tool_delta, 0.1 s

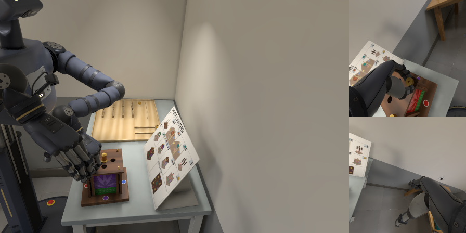R -211 400 416, 0 100 0, 96 0 -27, 96, tips 15 -12 123, 21 106 124, 4 106 125, -13 107 122, -28 104 102. L -261 644 662, 0 100 1, -93 0 38, 18, tips 15 -32 124, 23 -65 125, 6 -64 125, -10 -43 56, -22 -41 51. Base. Camera 817, 6 50 86, 99 -11 0

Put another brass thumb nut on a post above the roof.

R501500500500500500500t500500500 L500500501500501553485t502485495i499509498m500505498r499500500l500500500 B500500500
